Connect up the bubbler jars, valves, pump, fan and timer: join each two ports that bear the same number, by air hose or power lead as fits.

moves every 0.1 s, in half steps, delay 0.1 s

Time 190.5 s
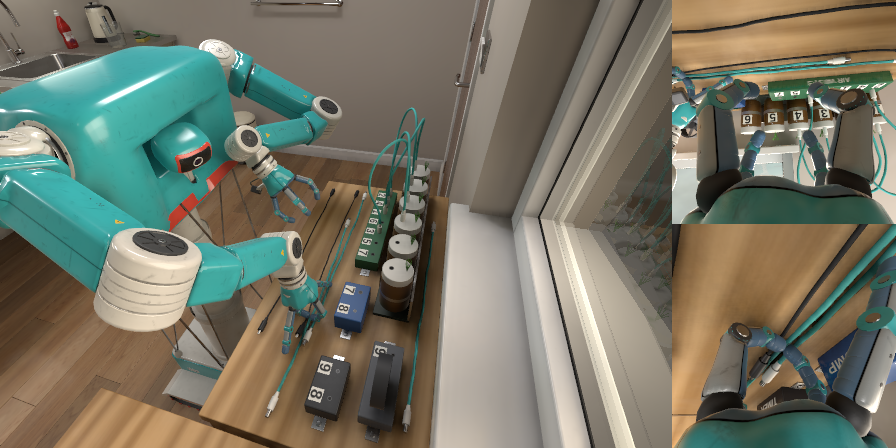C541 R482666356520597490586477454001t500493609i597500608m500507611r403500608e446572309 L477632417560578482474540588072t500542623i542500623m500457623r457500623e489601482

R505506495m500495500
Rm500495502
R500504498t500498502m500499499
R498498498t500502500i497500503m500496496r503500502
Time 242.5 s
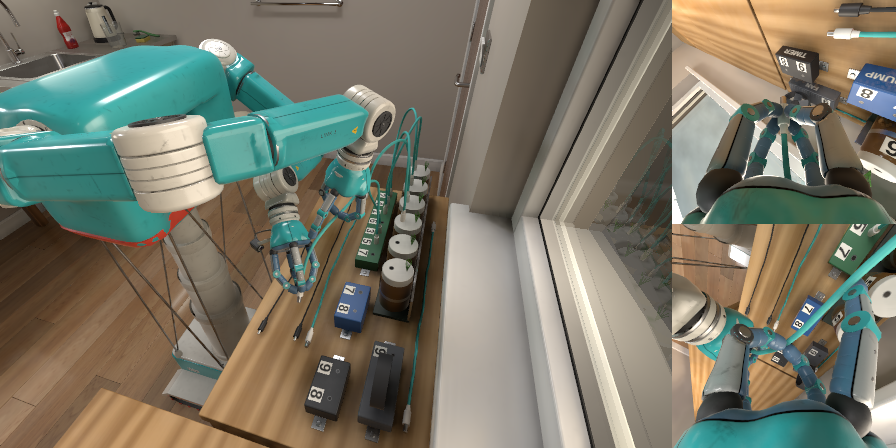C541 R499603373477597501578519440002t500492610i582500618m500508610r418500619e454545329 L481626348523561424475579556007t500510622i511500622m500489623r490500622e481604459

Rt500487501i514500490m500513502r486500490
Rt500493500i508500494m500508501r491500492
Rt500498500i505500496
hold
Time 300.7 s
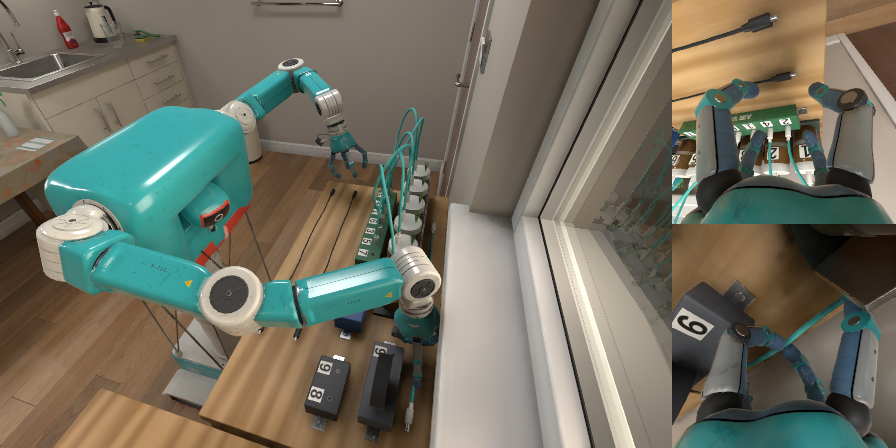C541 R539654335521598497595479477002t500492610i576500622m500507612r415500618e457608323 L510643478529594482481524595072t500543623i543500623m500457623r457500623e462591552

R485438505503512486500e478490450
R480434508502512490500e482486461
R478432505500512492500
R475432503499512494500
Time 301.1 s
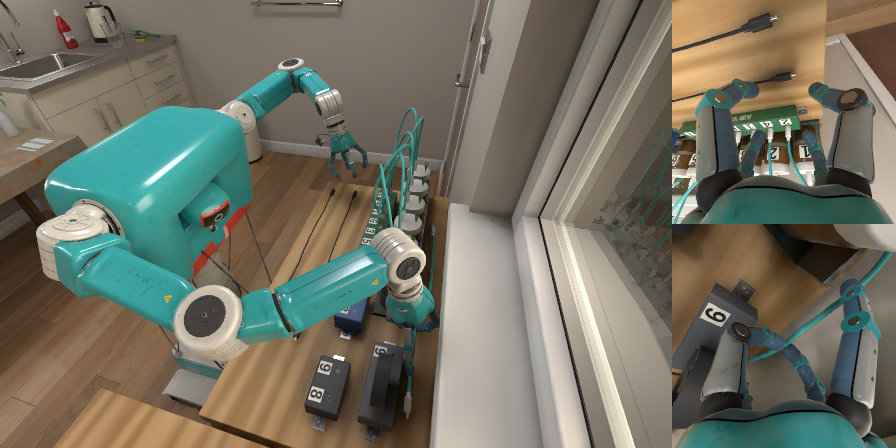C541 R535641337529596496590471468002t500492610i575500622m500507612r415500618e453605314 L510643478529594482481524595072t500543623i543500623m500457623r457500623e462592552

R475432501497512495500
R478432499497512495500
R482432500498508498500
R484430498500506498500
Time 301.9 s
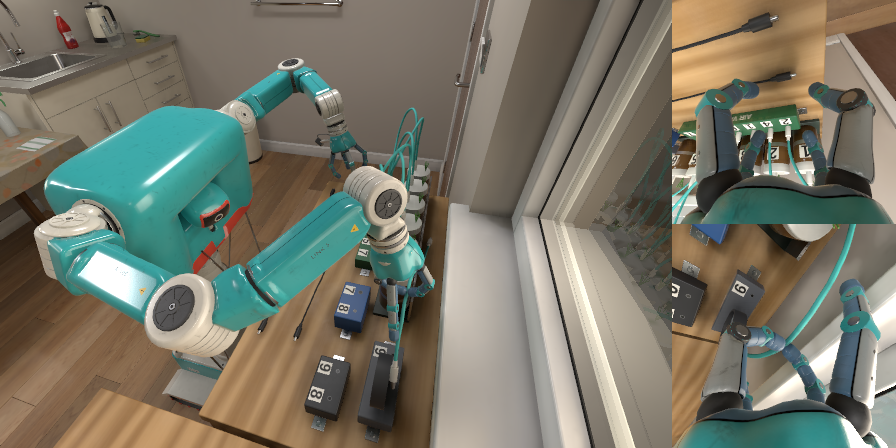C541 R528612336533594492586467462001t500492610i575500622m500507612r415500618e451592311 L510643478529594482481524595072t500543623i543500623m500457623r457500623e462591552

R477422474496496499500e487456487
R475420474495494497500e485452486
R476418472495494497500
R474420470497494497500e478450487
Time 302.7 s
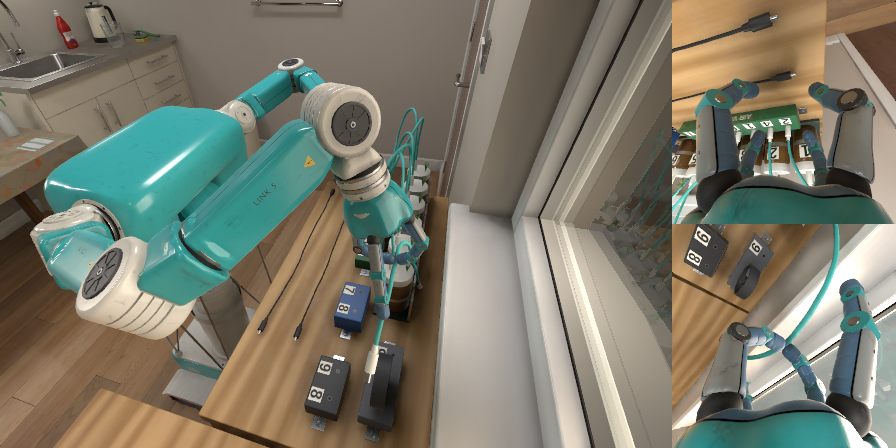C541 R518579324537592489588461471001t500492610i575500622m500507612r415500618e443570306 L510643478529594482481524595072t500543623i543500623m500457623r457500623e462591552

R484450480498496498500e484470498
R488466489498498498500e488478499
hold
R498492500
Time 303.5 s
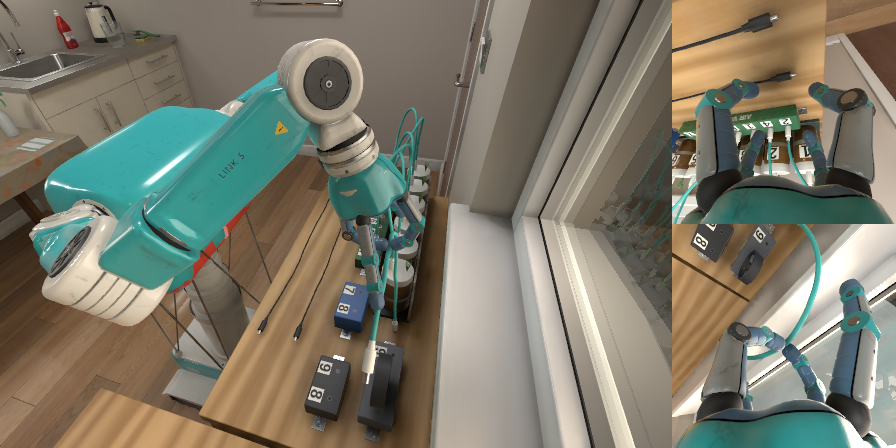C541 R516572321539592488588460473001t500492610i575500622m500507612r415500618e440565306 L510643478529594482481524595072t500543623i543500623m500457623r457500623e462592552

R498496500 L498496500
R496488501e504500501 L498488500e498494502
R496474501e507492504 L498476500e498486502
R498462502e507482506 L498464502e498476502
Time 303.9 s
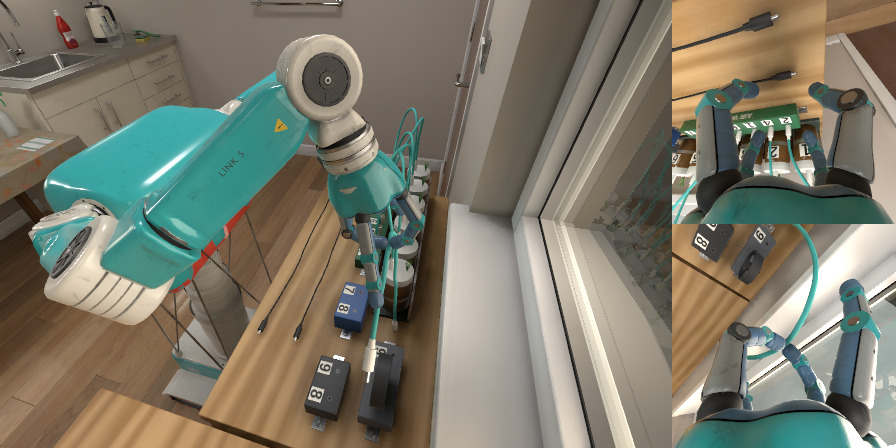C541 R515569320539591488587460473001t500492610i575500622m500507612r415500618e441564307 L510640478529594482481524595072t500543623i543500623m500457623r457500623e462590552

R498452502e506470508 L498454502e498468502
R498446502e508464512 L498444500e498462500
R498444500e505460513 L498442500e500462500
R498450500e504462509 L500450500e498464500
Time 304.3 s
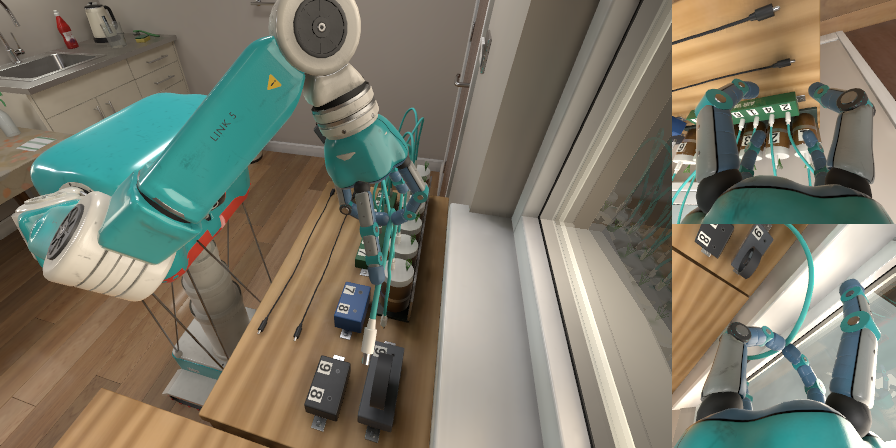C541 R515558321539591488587459473001t500492610i575500622m500507612r415500618e442556309 L509630478529594482481524595072t500543623i543500623m500457623r457500623e462582552

R498452502e503464507 L500452500e498464500
R498452502e502462509 L498450500e498462500
R498460500e503466507 L498458500e498468502
R498464500e503472505 L498466502e498472502
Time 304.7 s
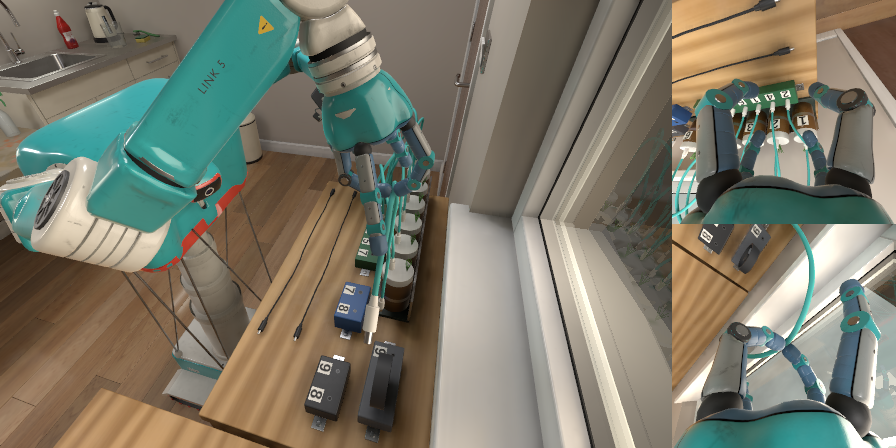C541 R515549321539591488587459473001t500492610i575500622m500507612r415500618e443548311 L509620478529594482481524595072t500543623i543500623m500457623r457500623e462574552

R500464500e503470505 L500464502e498472502
R500460502e503468505 L500460500e500468500
R498460502e503468505 L498460500e500466500
R498462500e503470505 L498462500e500468500
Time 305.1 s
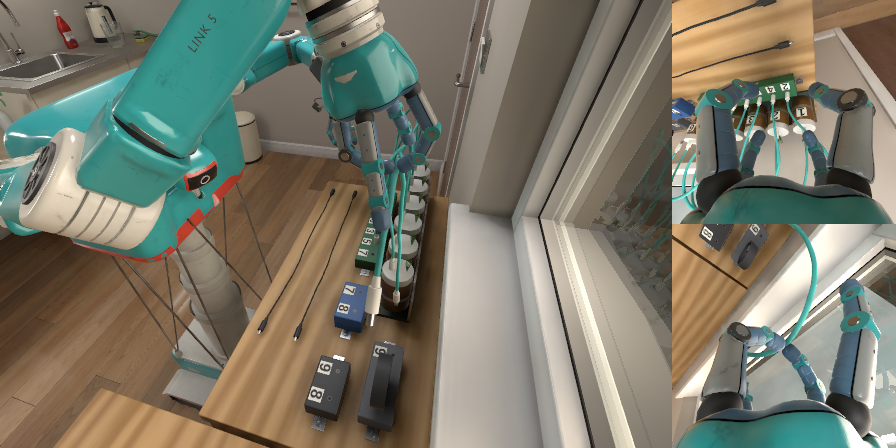C541 R515541321539591488587459473001t500492610i575500622m500507612r415500618e443542312 L510612478529594482481524595072t500543623i543500623m500457623r457500623e462567552

R498464500e505472505 L498464500e500470500
R498466502e507476504 L498464500e500470502
R498472502e506480501 L498472502e500472502
Re504490499 L498484502e500484502
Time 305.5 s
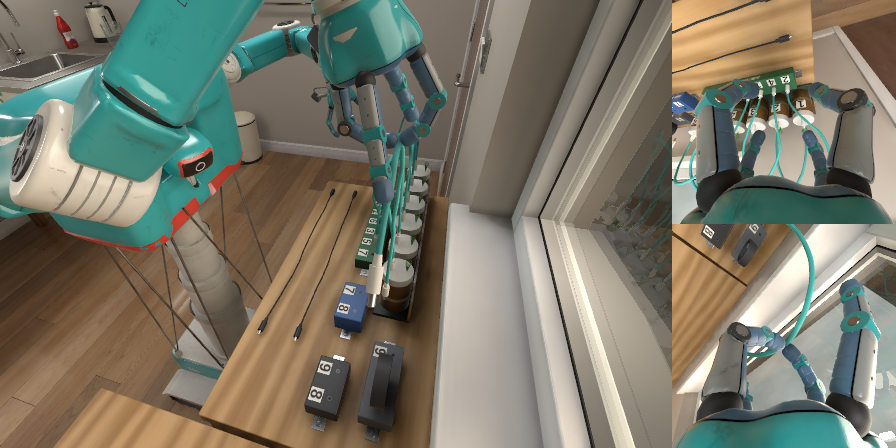C541 R515535321539591488587459473001t500492610i575500622m500507612r415500618e444536313 L510606478529594482481524595072t500543623i543500623m500457623r457500623e462561552

Le500496500
R500498500 L500498500
R500494500500500500500
hold
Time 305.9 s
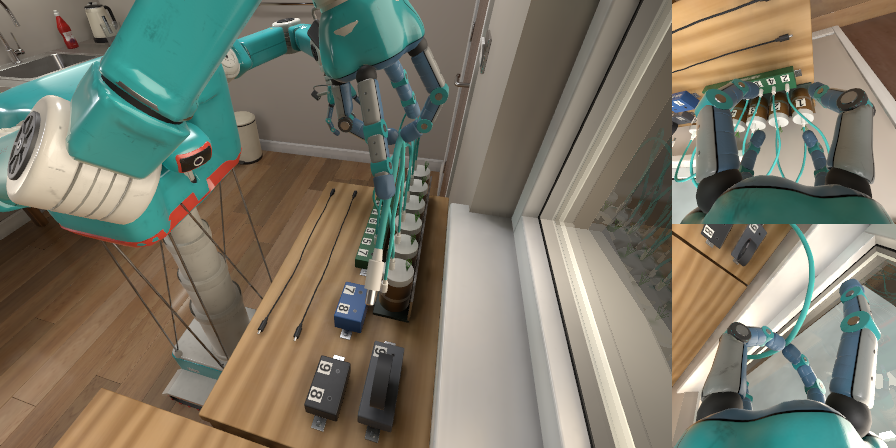C541 R516535320539591488587459473001t500492610i575500622m500507612r415500618e445536313 L510606478529594482481524595072t500543623i543500623m500457623r457500623e462561552

hold
hold
hold
hold
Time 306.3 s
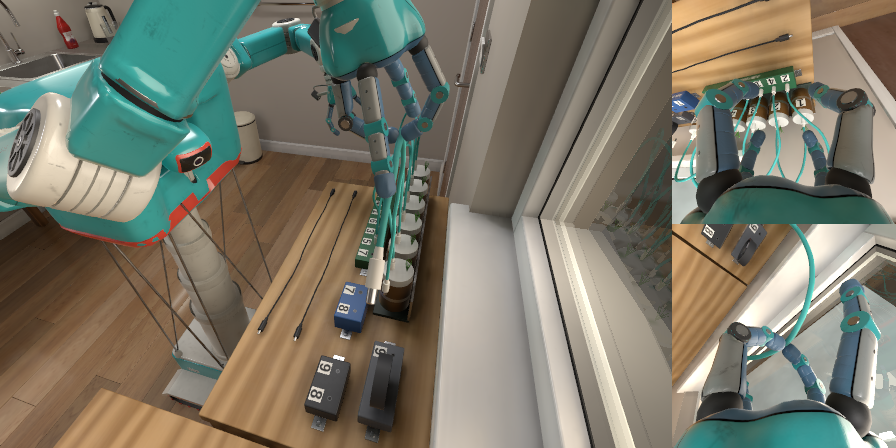C541 R516534320539591488587459473001t500492610i575500622m500507612r415500618e445536313 L510606478529594482481524595072t500543623i543500623m500457623r457500623e462561552

hold
hold
hold
hold
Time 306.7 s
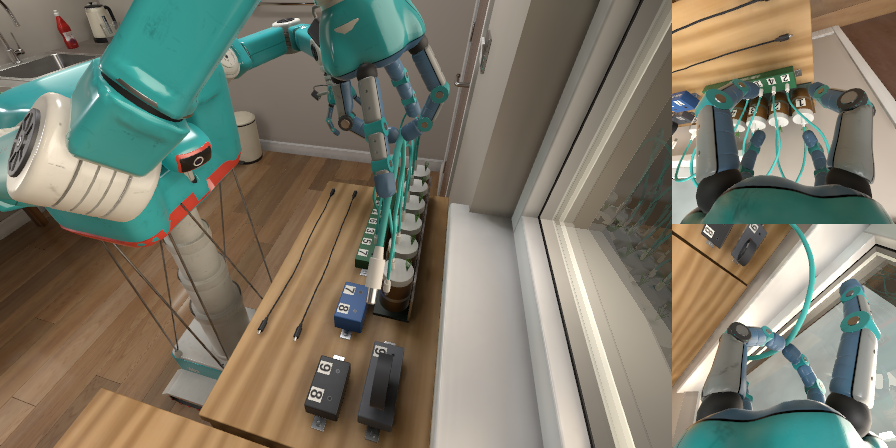C541 R516534320539591488587459473001t500492610i575500622m500507612r415500618e445536313 L510605478529594482481524595072t500543623i543500623m500457623r457500623e462561552

R491496502
R485496505502500502500e492496490
R478496505e486492482
R472494508502500502500e481490477
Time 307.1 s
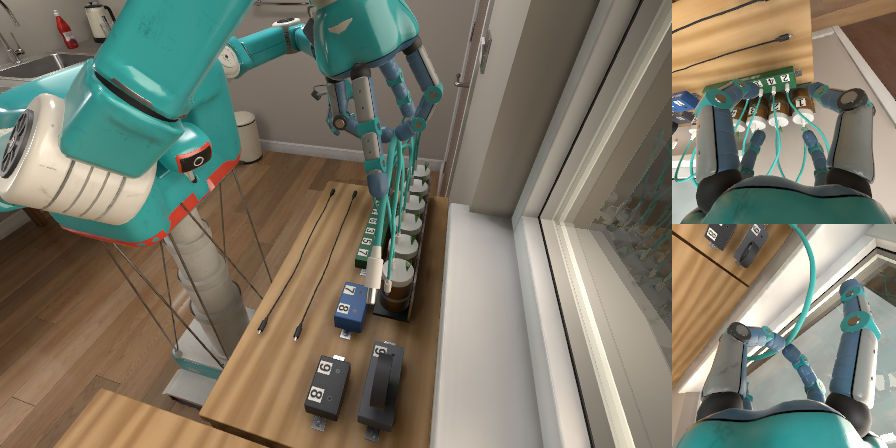C541 R513534321538592489588461473001t500492610i575500622m500507612r415500618e443535311 L510606478529594482481524595072t500543623i543500623m500457623r457500623e462561552

R465496511501500504500e477488474
R458496513501500506500e473486473
R449496515503500507500e470486471
R443496516503500507500e468484470
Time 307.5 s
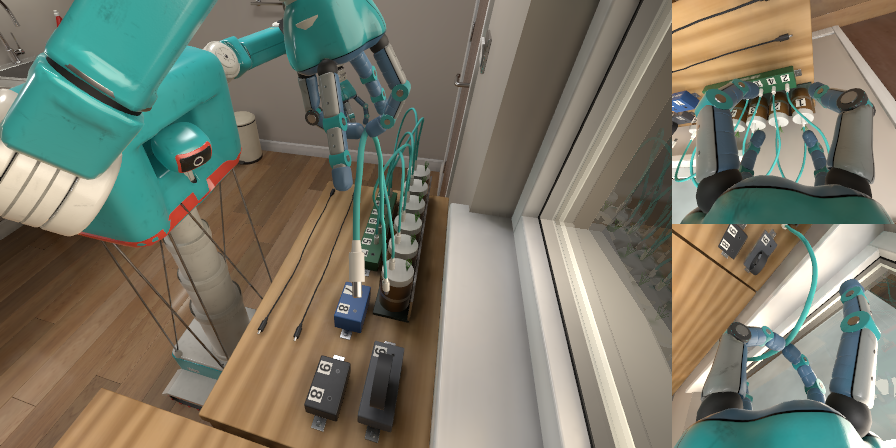C541 R505535324534593489589464473001t500492610i575500622m500507612r415500618e437532305 L510606478529594482481524595072t500543623i543500623m500457623r457500623e462561552

R438496519505500507500e467480472
R437496525504500509500e463484473
R436498531504498509500e468484478
R436500537504498509500e468484480
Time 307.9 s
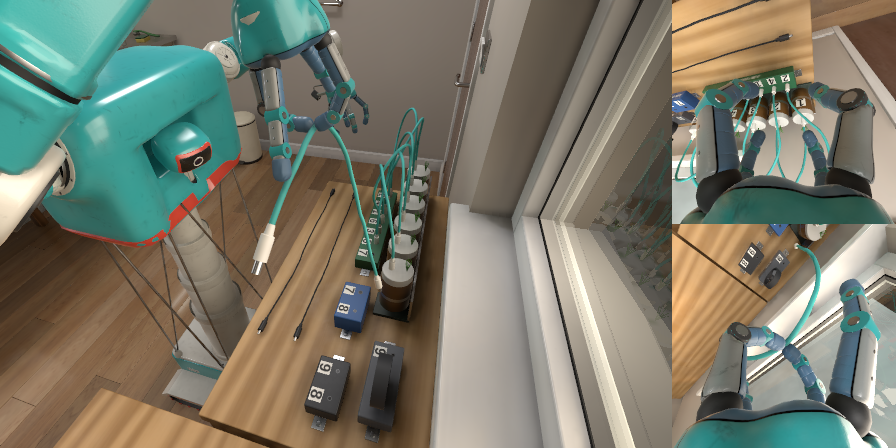C541 R491536329528595492591470472002t500492610i575500622m500507612r415500618e430529299 L510605478529594482481524595072t500543623i543500623m500457623r457500623e462561552

R437504541504500509500e468474487
R440506548504500509500e467470491
R446508556506500508500e472468498
R452510559506500508500e477468503
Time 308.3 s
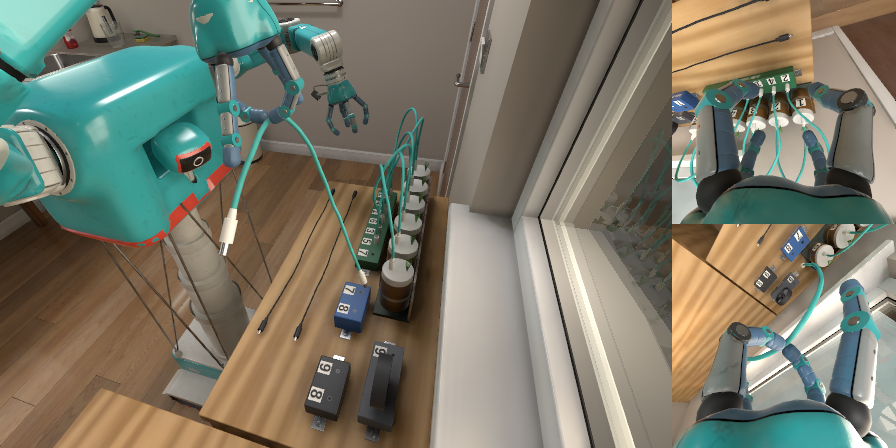C541 R479538339523597495593477471002t500492610i575500622m500507612r415500618e423523297 L510605478529594482481524595072t500543623i543500623m500457623r457500623e462561552

R461512563506500508500e483466511
R470514567507498506500e492468517
R479516573507498506500e507478522
R487520577507500504500
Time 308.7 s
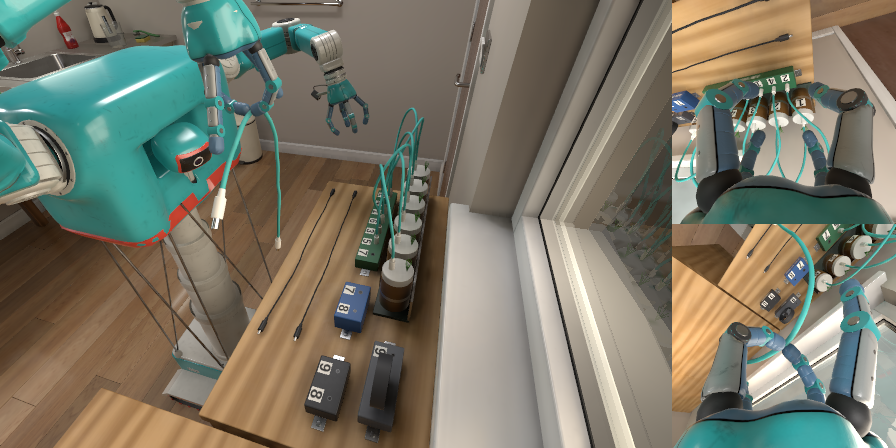C541 R472542354518598499594483471002t500492610i575500622m500507612r415500618e422516301 L510605478529594482481524595072t500543623i543500623m500457623r457500623e462561552

R496522581507500504500
R503524585508498502500
R513524589506498501500
R519526590506500499500
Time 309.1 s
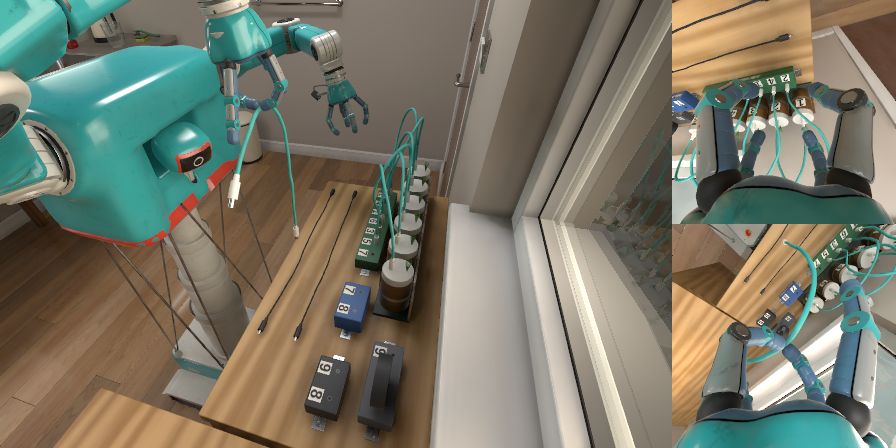C541 R473548372516599504595486471002t500492610i575500622m500507612r415500618e431516309 L510605478529594482481524595072t500543623i543500623m500457623r457500623e462561552

R524528594508500500500
R526528592508500500500e544504561
R525528590506500499500e543512563
R521526589506498499500
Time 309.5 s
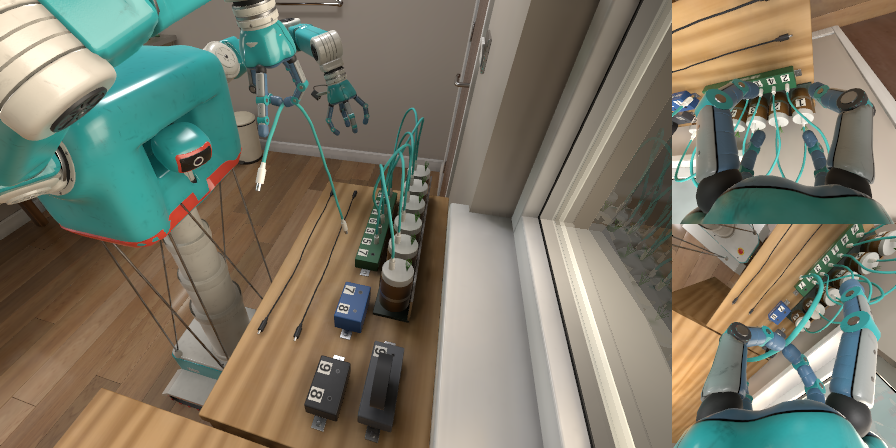C541 R479554391516598509595487470002t500492610i575500622m500507612r415500618e441517323 L510605478529594482481524595072t500543623i543500623m500457623r457500623e462561552

R520526582506498499500
R520522576506500499500
R517520569506500499500
R516518565506500499500
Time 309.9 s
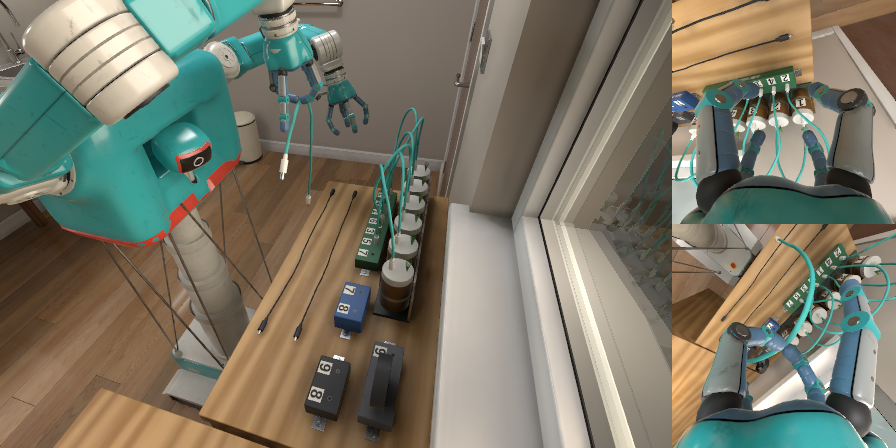C541 R483560408515598513595489470002t500492610i575500622m500507612r415500618e448521336 L510605478529594482481524595072t500543623i543500623m500457623r457500623e462561552

R514518556504500499500
R511516550504500499500
R511512543504500499500
R510508539
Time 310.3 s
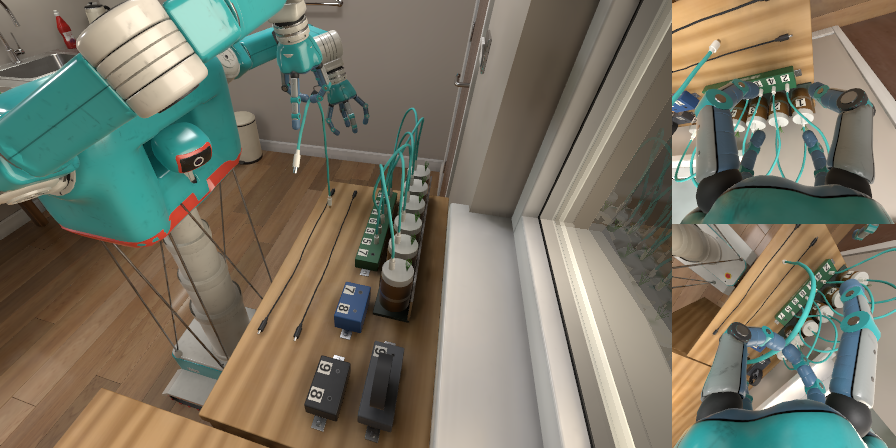C541 R487564419516597516595490470002t500492610i575500622m500507612r415500618e451524345 L510605478529594482481524595072t500543623i543500623m500457623r457500623e462561552

R507506532502500498500
R504506526
R502504519502500498500
R501502515
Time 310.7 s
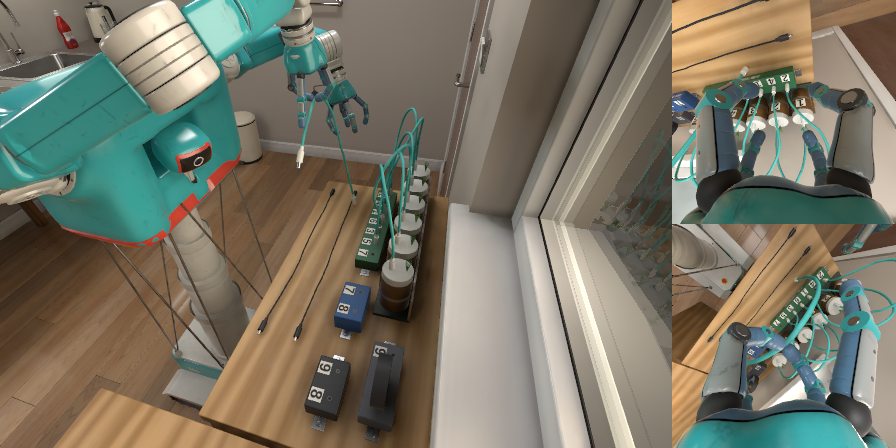C541 R488566425516597517595490470002t500492610i575500622m500507612r415500618e452525351 L510605478529594482481524595072t500543623i543500623m500457623r457500623e462561552

hold
R500498502
hold
hold
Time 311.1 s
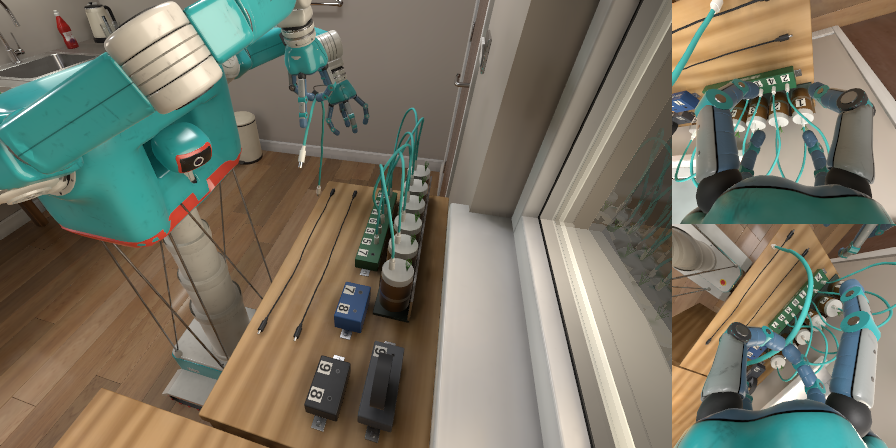C541 R489566426517597518595489470002t500492610i575500622m500507612r415500618e452525351 L510605478529594482481524595072t500543623i543500623m500457623r457500623e462561552

hold
hold
hold
hold
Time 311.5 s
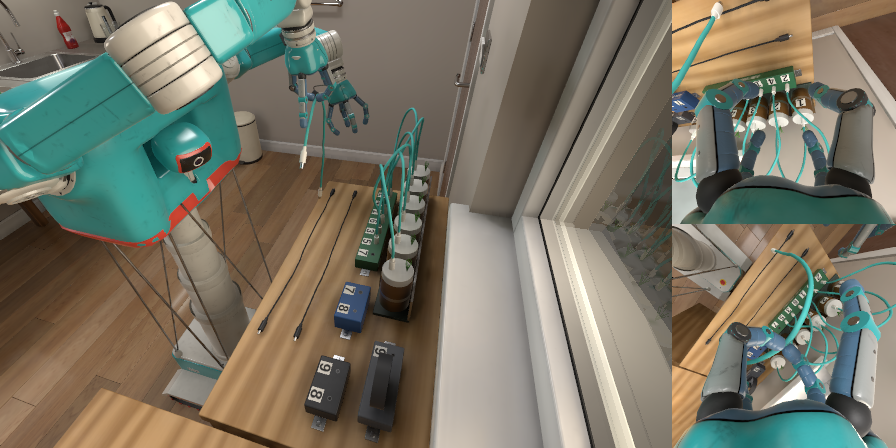C541 R489566426517597518595489470002t500492610i575500622m500507612r415500618e452525351 L510605478529594482481524595072t500543623i543500623m500457623r457500623e462561552

hold
hold
hold
R498510502
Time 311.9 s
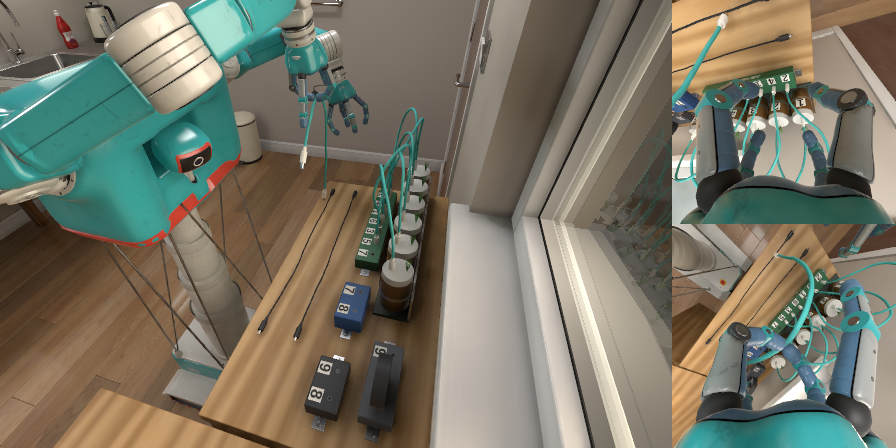C541 R489566426517597518595489470002t500492610i575500622m500507612r415500618e452525351 L510605478529594482481524595072t500543623i543500623m500457623r457500623e462561552

R498524500
R495544495e507516487
R493560484500500502500e507520477
R487564466497500503500
